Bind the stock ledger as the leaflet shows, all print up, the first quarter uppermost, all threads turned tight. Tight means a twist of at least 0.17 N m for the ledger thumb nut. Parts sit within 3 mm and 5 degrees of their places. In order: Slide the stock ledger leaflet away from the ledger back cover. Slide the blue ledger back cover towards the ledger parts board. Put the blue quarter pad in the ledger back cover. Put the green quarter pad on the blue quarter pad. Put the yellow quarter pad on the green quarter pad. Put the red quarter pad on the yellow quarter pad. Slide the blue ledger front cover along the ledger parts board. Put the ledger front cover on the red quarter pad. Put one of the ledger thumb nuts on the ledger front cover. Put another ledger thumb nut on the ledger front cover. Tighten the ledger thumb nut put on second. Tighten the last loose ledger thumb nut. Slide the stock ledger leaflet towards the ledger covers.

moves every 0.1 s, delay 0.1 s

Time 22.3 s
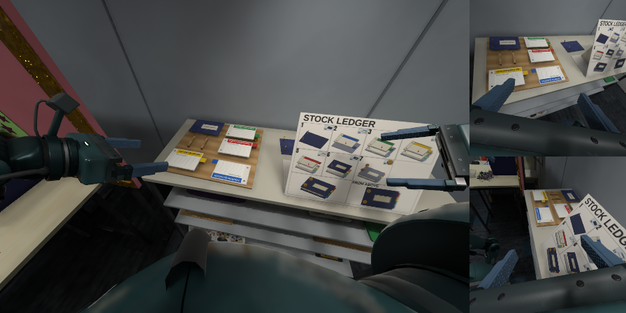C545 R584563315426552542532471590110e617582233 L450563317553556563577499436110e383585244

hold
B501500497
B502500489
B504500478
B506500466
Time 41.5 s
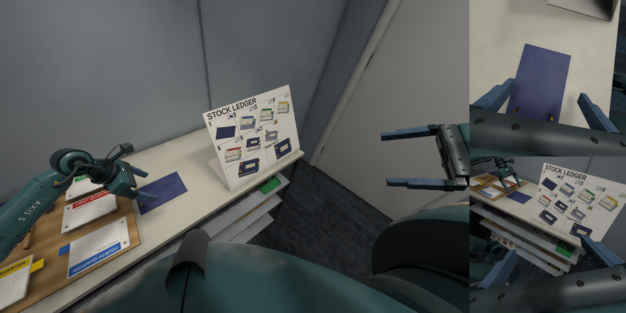C544 R590561316426552543532471590110e622580233 L432611331540587529559500419110e387581245

B505462508
B506462508
B506462507
B505464507
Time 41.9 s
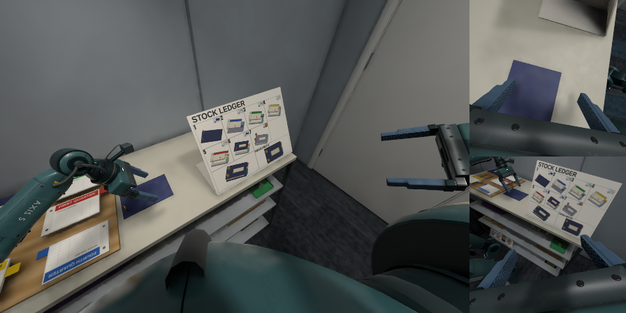C544 R590563313426552543532471590110e622582232 L431613329540587529559500419110e387583243

L500500500 B505465507
B505467506
B504470506
B503475505
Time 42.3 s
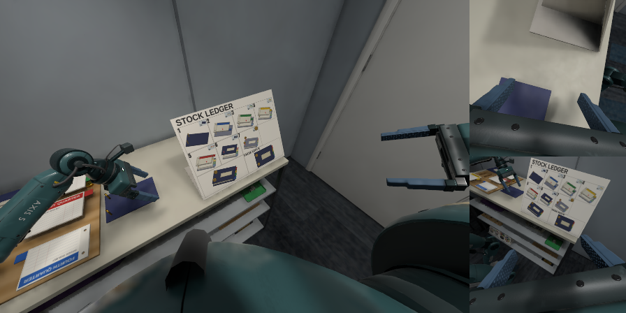C545 R585563312426552543533471590110e617582229 L427613328540587529558500419110e382583243

B503480504
B502484503
B502489502
B501494501
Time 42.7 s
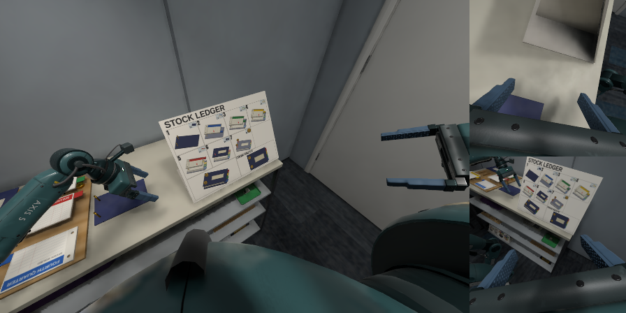C545 R588564314426552543532471590110e620583232 L430614330540587529559500419110e385584244

hold
hold
hold
hold
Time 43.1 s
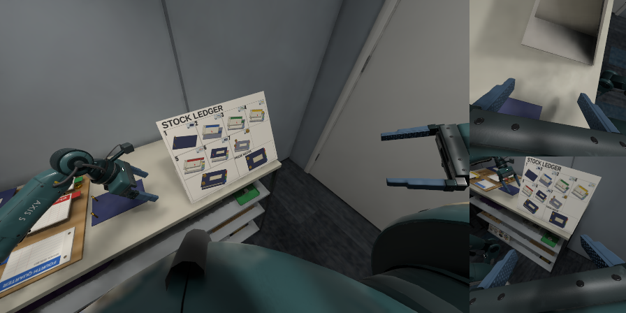C545 R587564313426552543532471590110e620583231 L429613329540587529559500419110e384584244

hold
Le496494500
Le490485501
Le487479501
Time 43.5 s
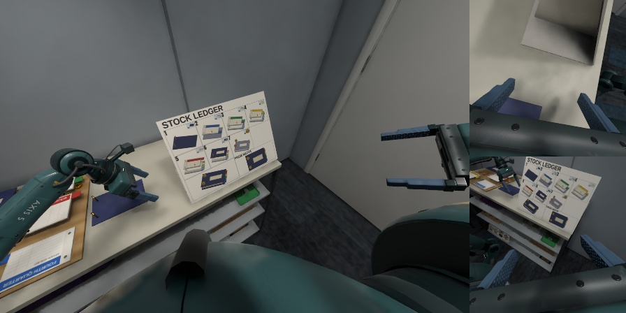C545 R587564314426552543532471590110e620583231 L429614329540587529559500419110e384583244

Le487478501
Le488478502
Le490479502
Le493484502
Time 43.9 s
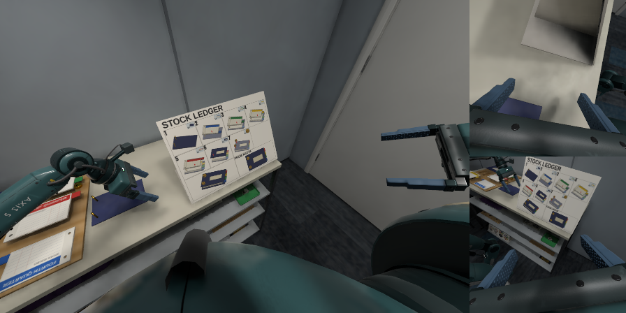C545 R587564314426552543532471590110e620583231 L429614329540587529559500419110e379574245

hold
hold
hold
hold
L494499497500492500500
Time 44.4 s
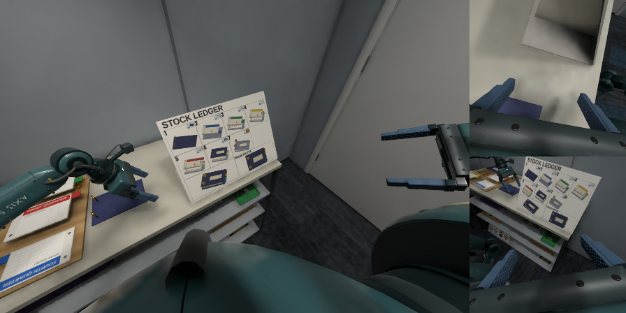C545 R587564314426552543532471590110e620583231 L429613329540587529559500419110e377570245

L488498494500483501500
L482496489499474501500
L479496487499469500500
L476496486498466500500
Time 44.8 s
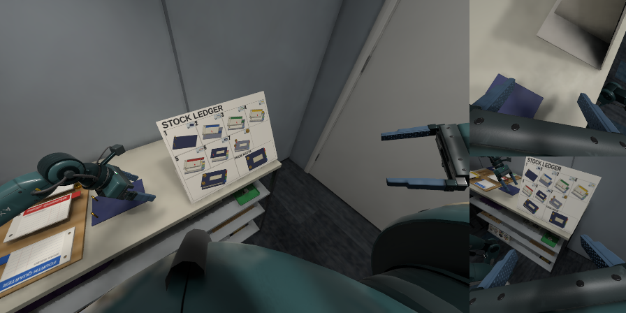C545 R587564314426552543532471590110e620583231 L424612326530587538579500439110e374568240

L476496485498466501500
L475496485498465501500
L475497484499465500500
L475498484499465499500
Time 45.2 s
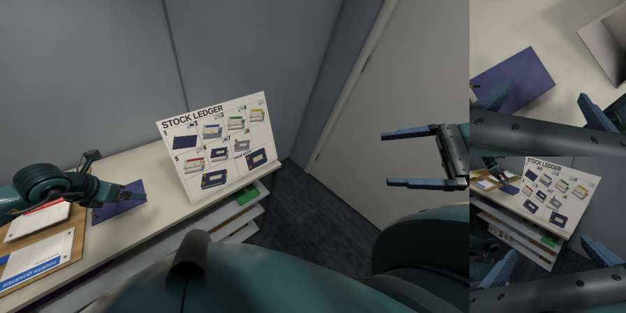C545 R587564314426552543532471590110e620583231 L413611320508589546599499484110e371563231

L476499483498465499500
L475499482498465499500
L476500482498465499500
L476500482498465499500
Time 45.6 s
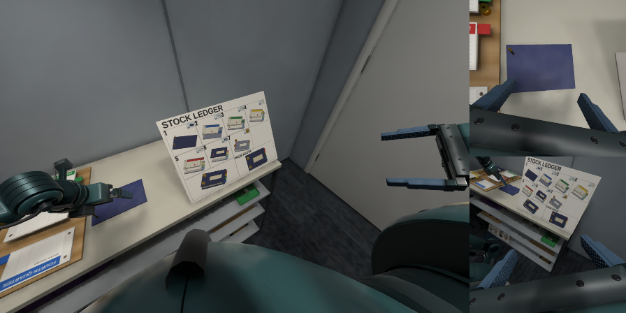C545 R587564314426552543532471590110e620583231 L403610313487590542594498533110e370561227

L477501481498465499500e500498500
L477501481498465500500e499498500
L477500481498465499500
L477502480499465499500
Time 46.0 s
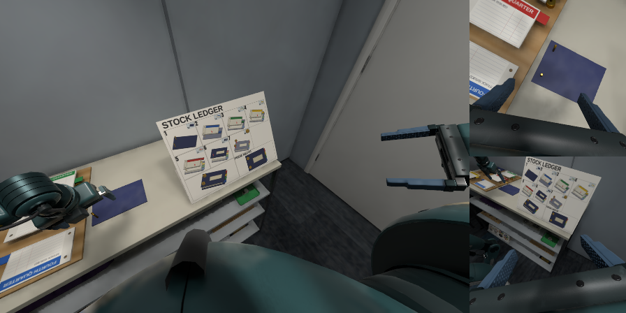C545 R587564314426552543532471590110e620583231 L393611305469591529566498575110e370560226

L478503480499465499500
L478503480499465499500
L479504480499465498500
L479505479499465498500
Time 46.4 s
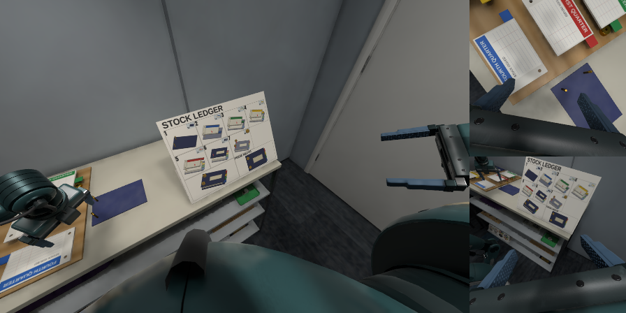C545 R587564314426552543532471590110e620583231 L384612297462592510521498598110e370560225

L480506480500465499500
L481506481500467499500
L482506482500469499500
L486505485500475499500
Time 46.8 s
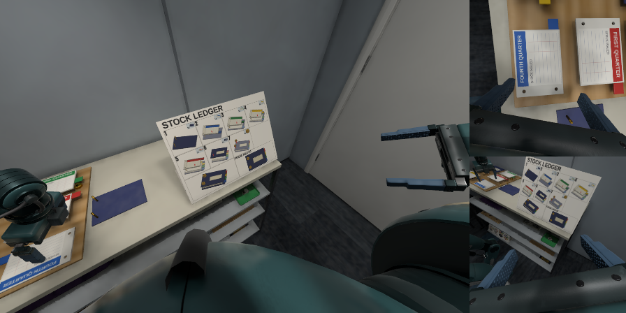C545 R587564314426552543532471590110e620583231 L376614288464593491471499596110e370560224

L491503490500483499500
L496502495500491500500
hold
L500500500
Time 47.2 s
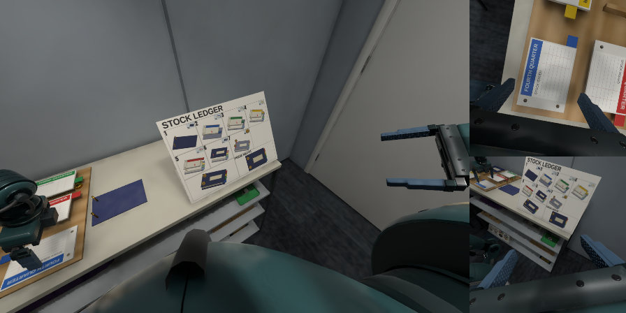C545 R587564314426552543532471590110e620583231 L373616285468593483451499587110e370559222

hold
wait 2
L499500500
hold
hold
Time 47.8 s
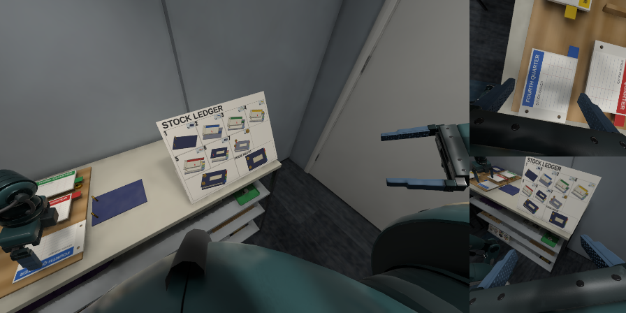C545 R587564314426552543532471590110e620583231 L372615285468593483451499587110e370559222

hold
L506508505
L511516509
L513521511
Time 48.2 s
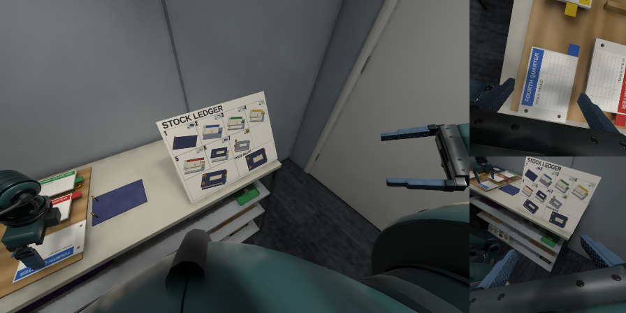C545 R587564314426552543532471590110e620583231 L374618286468593483451499587110e370560223

L510520509
L506517505
L502514502
L500508500
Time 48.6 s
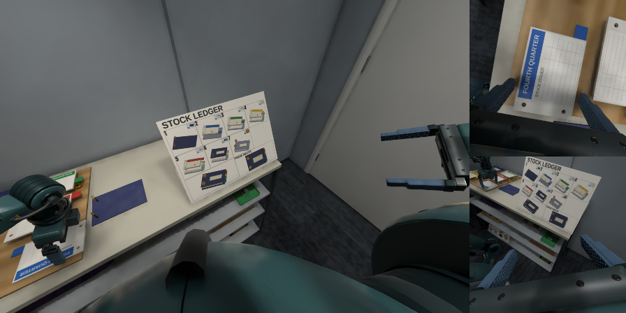C545 R587564314426552543532471590110e620583231 L377625289467593483451499587110e372567227

hold
hold
L501501500500500500485
hold
hold
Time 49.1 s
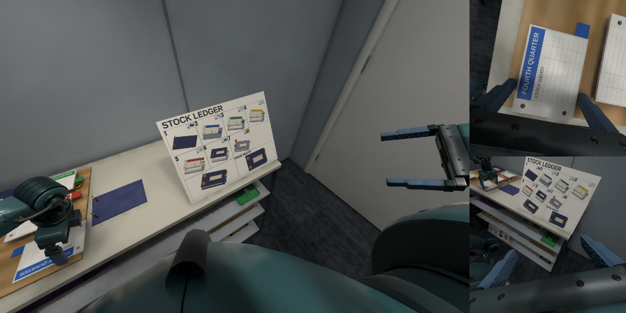C545 R587564314426552543532471590110e620583231 L377626289468593483451499587106e373568227

hold
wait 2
L499494501
L499482501
L500472503500504500500
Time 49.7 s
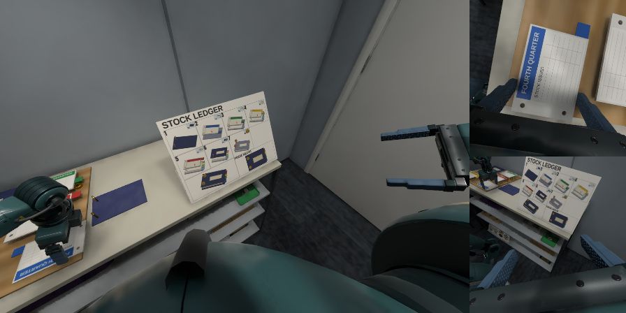C545 R587564314426552543532471590110e620583231 L377626289468593483451499587104e373568227

L501470506500512500500
L502477510500522500500
L503487513499530500500
L504494516499534500500
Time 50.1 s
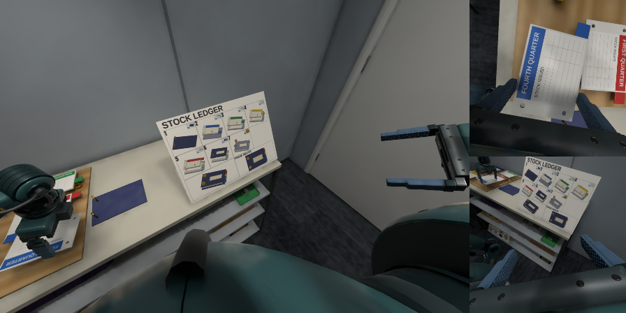C545 R587564314426552543532471590110e620583231 L378615291465593489467499594104e371563227

L505496517500535500500
L506496516500535500500
L506497516500536500500
L506498516500536499500
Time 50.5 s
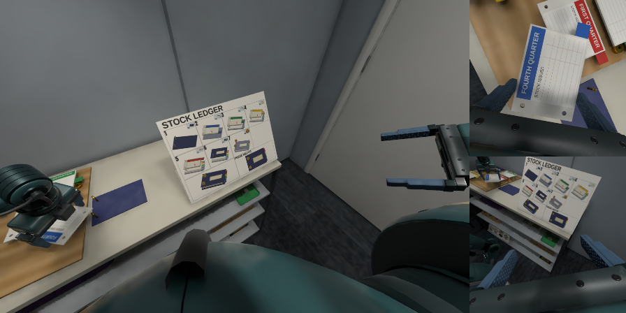C545 R587564314426552543532471590110e620583231 L380613298464593506517500599104e370561226

L506498516500536499500
L507498516500535500500
L508499516500536500500
L507500515500535500500
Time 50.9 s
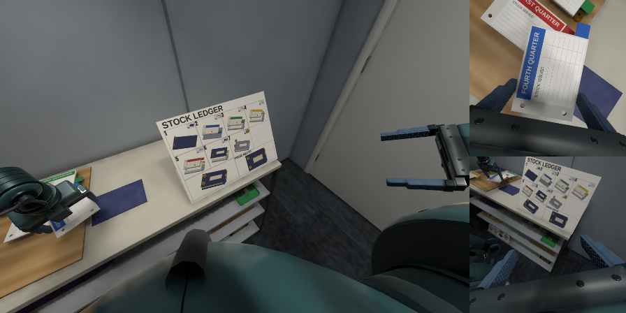C545 R587564314426552543532471590110e620583231 L383612305472593523564500577104e369557223

L507500514500535500500
L508500514500536500500
L508500514500536500500
L508501514500536500500
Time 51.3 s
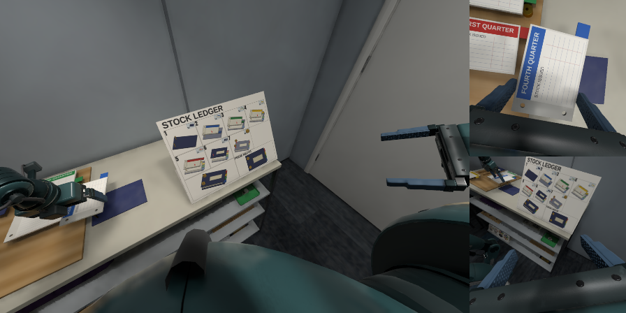C545 R587564314426552543532471590110e620583231 L386612311487593534593500536104e369555222

L508501514500536500500
L509502513500536500500
L509504512500536500500
L508505512500535500500
